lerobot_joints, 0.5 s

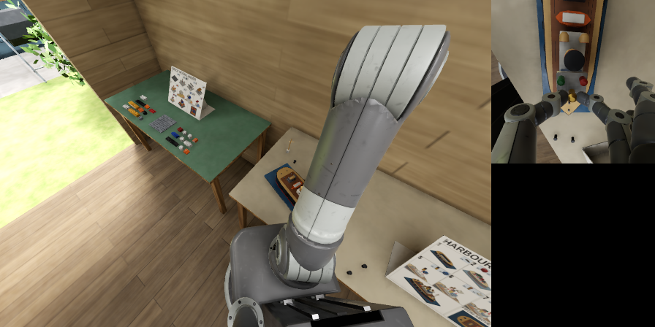R joints 12 20 -33 143 25 21 -12, 301 -237 178, 3 -6 -100, 41 -91 7, 11, tips 0 -20 175, 30 95 176, 0 15 177, -30 106 171. Torso joints 888. Base. Camera 12 148 926, 57 -7 -82, -12 -99 0
{"j1.pos": 12.1, "j2.pos": 20.3, "j3.pos": -32.9, "j4.pos": 143.2, "j5.pos": 25.5, "j6.pos": 21.5, "j7.pos": -12.4, "grip.pos": 7, "thumb_x.pos": 0.0, "thumb_y.pos": -19.6, "thumb_z.pos": 175.0, "index_x.pos": 30.3, "index_y.pos": 94.7, "index_z.pos": 176.5, "middle_x.pos": 0.0, "middle_y.pos": 14.6, "middle_z.pos": 177.4, "ring_x.pos": -30.3, "ring_y.pos": 106.2, "ring_z.pos": 171.5, "t1.pos": 887.7, "forward.pos": 0.0, "left.pos": 0.0, "turn_left.pos": 0.0}

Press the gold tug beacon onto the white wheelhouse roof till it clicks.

{"j1.pos": 14.1, "j2.pos": 21.4, "j3.pos": -30.9, "j4.pos": 143.1, "j5.pos": 27.7, "j6.pos": 20.2, "j7.pos": -13.7, "grip.pos": 0, "thumb_x.pos": 0.0, "thumb_y.pos": -6.3, "thumb_z.pos": 169.6, "index_x.pos": 30.3, "index_y.pos": 94.8, "index_z.pos": 176.4, "middle_x.pos": 0.0, "middle_y.pos": -5.5, "middle_z.pos": 168.3, "ring_x.pos": -30.3, "ring_y.pos": 108.5, "ring_z.pos": 170.4, "t1.pos": 887.6, "forward.pos": 0.2, "left.pos": 0.0, "turn_left.pos": 0.0}
